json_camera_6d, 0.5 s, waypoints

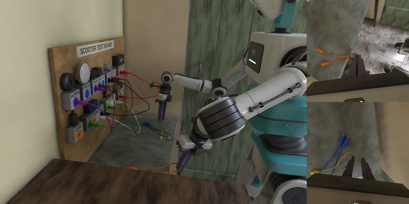R 48 99 1386, -11 92 37, 47 -28 84, 26. L 111 274 952, -33 79 52, 91 11 41, 2. Base. Camera 1320, 3 -94 -33
{"right": {"position": [0.048, 0.099, 1.386], "rotation": [-0.874, -0.262, 0.408, 0.473, -0.276, 0.837], "gripper": 0.026}, "left": {"position": [0.111, 0.274, 0.952], "rotation": [-0.263, -0.602, 0.754, 0.908, 0.111, 0.405], "gripper": 0.002}, "base": [0.000, 0.000, 0.000]}

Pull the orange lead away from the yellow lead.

{"right": {"position": [0.048, 0.099, 1.386], "rotation": [-0.874, -0.263, 0.408, 0.473, -0.276, 0.837], "gripper": 0.026}, "left": {"position": [0.111, 0.274, 0.952], "rotation": [-0.263, -0.602, 0.754, 0.908, 0.111, 0.405], "gripper": 0.026}, "base": [0.000, 0.000, 0.000]}
